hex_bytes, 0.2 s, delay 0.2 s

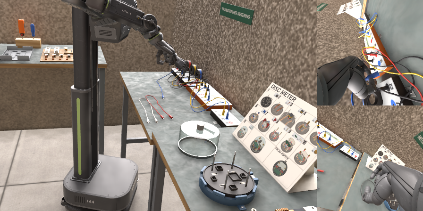R 64 379 1296, 0 100 0, 100 0 1, 12, tips 14 22 91, 14 57 92, 5 37 62, -8 34 55, -18 33 50. L 226 622 2008, 51 78 36, -60 2 80, 1, tips 15 -29 90, 15 -48 92, 5 -37 53, -8 -36 47, -18 -35 43. Base. Camera 731, 3 40 91, 100 -8 0

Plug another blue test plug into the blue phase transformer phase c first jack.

800800800800800800DAA80080080080080080080080080080080080080080080075D88D85D9066BF8C7FFF800800800800800800800800800800800800800800800800800800
